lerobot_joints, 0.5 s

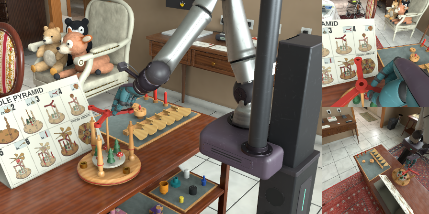R joints 8 24 61 128 81 -50 -15, 452 259 230, 29 44 -85, 85 -52 2, 1, tips 16 36 124, 16 59 125, 7 45 63, -10 43 56, -22 42 51. Torso joints 674. Base. Camera -508 1060 790, 62 -67 -40, -73 -68 1
{"j1.pos": 7.6, "j2.pos": 23.8, "j3.pos": 60.9, "j4.pos": 127.9, "j5.pos": 81.0, "j6.pos": -50.4, "j7.pos": -14.5, "grip.pos": 1, "thumb_x.pos": 16.0, "thumb_y.pos": 36.1, "thumb_z.pos": 123.9, "index_x.pos": 16.4, "index_y.pos": 59.5, "index_z.pos": 124.9, "middle_x.pos": 6.8, "middle_y.pos": 44.7, "middle_z.pos": 62.8, "ring_x.pos": -10.2, "ring_y.pos": 42.6, "ring_z.pos": 56.0, "little_x.pos": -22.1, "little_y.pos": 41.5, "little_z.pos": 50.7, "t1.pos": 673.9, "forward.pos": 0.0, "left.pos": 0.0, "turn_left.pos": 0.0}

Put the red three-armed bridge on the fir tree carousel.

{"j1.pos": 5.1, "j2.pos": 30.0, "j3.pos": 58.4, "j4.pos": 129.0, "j5.pos": 73.4, "j6.pos": -54.0, "j7.pos": -8.5, "grip.pos": 1, "thumb_x.pos": 18.3, "thumb_y.pos": 52.2, "thumb_z.pos": 117.9, "index_x.pos": 18.7, "index_y.pos": 43.3, "index_z.pos": 118.9, "middle_x.pos": 6.8, "middle_y.pos": 44.7, "middle_z.pos": 62.7, "ring_x.pos": -10.7, "ring_y.pos": 42.1, "ring_z.pos": 56.6, "little_x.pos": -21.7, "little_y.pos": 41.5, "little_z.pos": 50.5, "t1.pos": 674.2, "forward.pos": -0.1, "left.pos": -0.2, "turn_left.pos": 0.0}
